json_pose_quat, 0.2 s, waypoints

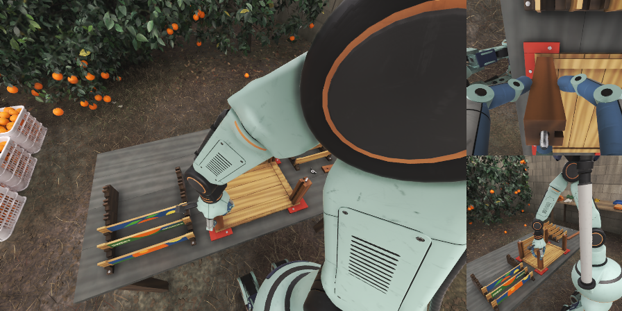R 267 171 133, 0 0 -100, 87 -50 0, 34, tips 0 -25 146, 23 13 146, -21 12 146. Base. Head -18 52. Camera 44 186 721, 59 -20 -79, -32 -95 0
{"arm": {"position": [0.267, 0.171, 0.133], "rotation": [0.000, 0.866, 0.501, 0.000], "gripper": 0.034, "thumb": [0.000, -0.025, 0.146], "index": [0.023, 0.013, 0.146], "middle": [-0.021, 0.012, 0.146]}, "base": [0.000, 0.000, 0.000], "head": [-0.322, 0.905]}

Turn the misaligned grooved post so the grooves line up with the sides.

{"arm": {"position": [0.267, 0.171, 0.125], "rotation": [0.001, 0.861, 0.509, -0.001], "gripper": 0.019, "thumb": [0.000, -0.021, 0.145], "index": [0.019, 0.009, 0.144], "middle": [-0.017, 0.010, 0.145]}, "head": [-0.307, 0.903]}
